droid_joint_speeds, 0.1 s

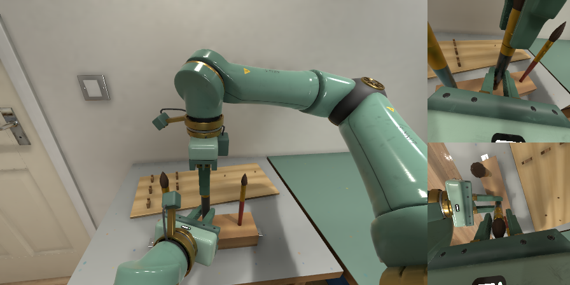R joints 134 52 -96 117 -108 119 -27, 452 -224 1004, 2 0 -100, 79 -61 1, 32. L joints 76 1 -82 112 31 -71 -106, 450 -221 916, 51 -78 -35, -84 -54 0, 19. Torso joints 191. Base. Head -38 27. Camera 207 -56 1253, 70 -55 -46, -61 -79 0

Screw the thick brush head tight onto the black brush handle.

[0.11, -0.04, -0.15, -0.01, 0.08, -0.09, -2.19, 0.71, 0.00, 0.01, 0.00, 0.00, 0.00, 0.02, 0.00, 1.00, 0.001, 0.000, 0.000, 0.00, 0.00, 0.00]
